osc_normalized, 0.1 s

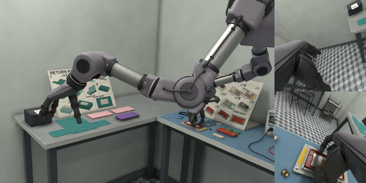R 252 -378 13, -10 5 -99, 63 78 -3, 19, tips 15 22 109, 23 70 110, 5 43 70, -11 41 62, -27 38 56. L 592 425 266, 0 0 -100, -100 0 0, 96, tips 15 12 123, 26 -105 124, 5 -106 125, -16 -106 122, -40 -102 103. Base. Camera 45 1195 607, 34 -91 -25, -93 -36 4

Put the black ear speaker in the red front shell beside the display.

[0.000, 0.000, 0.000, 0.000, 0.000, 0.000, 0.61, 0.000, 0.000, 0.000, 0.000, 0.000, 0.000, 0.000, 0.000, 0.000, 0.001, -0.003, 0.006, 0.002, -0.006, 0.007, 0.000, 0.000, 0.000, 0.000, 0.000, 0.000, -1.00, 0.000, 0.000, 0.000, 0.000, 0.000, 0.000, 0.000, 0.000, 0.000, 0.000, 0.000, 0.000, 0.000, 0.000, 0.000, 0.000, 0.000, 0.000]
